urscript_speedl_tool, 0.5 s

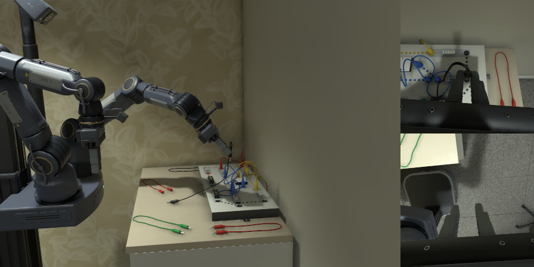R -308 305 1060, 0 100 0, 8 0 -100, 25. L 87 339 1339, 64 77 0, 0 0 -100, 11. Base. Camera 1371, -1 20 98, 100 3 0

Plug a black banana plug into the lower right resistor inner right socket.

speedl(in_tool([0.000, 0.000, 0.000, 0.00, 0.00, 0.00]), a=5) # right
rq_move(197) # right
speedl(in_tool([-0.110, 0.025, 0.189, 0.27, -0.01, -0.33]), a=5) # left
rq_move(255) # left
set_base([0.000, 0.000, 0.000])
